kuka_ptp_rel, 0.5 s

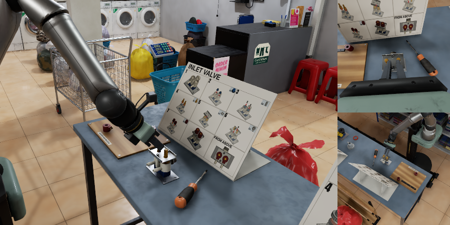R joints 81 27 -47 125 97 39 66, -168 -489 108, 2 -65 -76, -100 -2 -1, 13. Torso joints 514. Base. Camera -825 -73 582, 74 -51 -43, -56 -83 3

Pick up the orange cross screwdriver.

PTP_REL {A1 19.54, A2 11.64, A3 4.95, A4 -10.47, A5 1.86, A6 26.22, A7 -15.42}
GRIP(52.9)
